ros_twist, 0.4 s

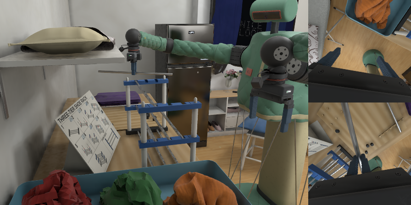R 765 -290 316, 0 0 -100, -50 -87 0, 11. L 529 563 305, 0 0 -100, 13 -99 0, 110. Base. Camera 1060 1151 590, -27 -92 -30, -96 28 -1

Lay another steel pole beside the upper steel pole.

right_twist: {linear: {x: -0.031, y: 0.209, z: 0.096}, angular: {x: 0.00, y: 0.00, z: -0.70}}
right_gripper: {position: 0.000}
left_twist: {linear: {x: 0.000, y: 0.000, z: 0.000}, angular: {x: 0.00, y: 0.00, z: 0.00}}
left_gripper: {position: 0.110}
cmd_vel: {linear: {x: 0.000, y: 0.000}, angular: {z: 0.000}}
